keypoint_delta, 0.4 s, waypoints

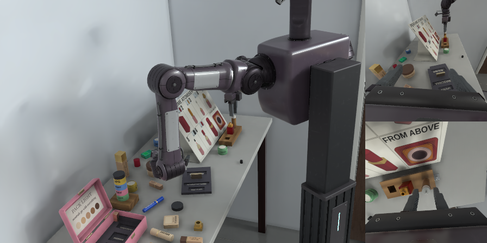R 196 856 1931, 0 100 0, 53 0 85, 34. L -103 756 1350, 14 32 94, 95 22 -22, 110. Base. Camera 971, -4 42 91, 100 9 0

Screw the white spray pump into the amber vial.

R501516500501500506496500499 L500500500501500500501500500 B500500500
